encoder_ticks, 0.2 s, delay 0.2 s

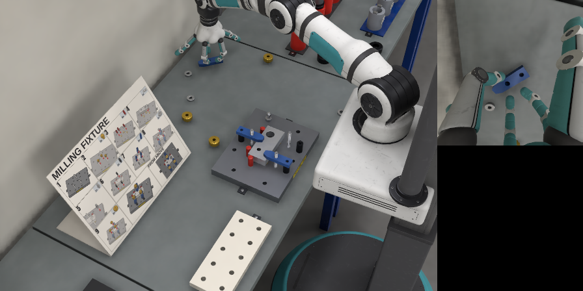R joints 25 76 42 0 62 -158, 718 -314 36, 0 0 -100, -67 74 0, 41, tips 0 -29 147, 112 -37 129, 17 23 147, -17 23 146, -110 -36 132. Torso joints 772. Base. Camera -65 1157 1497, 30 -58 -76, -90 -44 -2
2338,2915,2524,2045,2751,254,41,0,-29,147,112,-37,129,17,23,147,-17,23,146,-110,-36,132,772,0,0,2048

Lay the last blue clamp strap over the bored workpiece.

2338,2942,2503,2054,2747,249,42,0,-29,147,112,-36,130,17,23,147,-17,23,146,-114,-37,128,772,0,0,2048
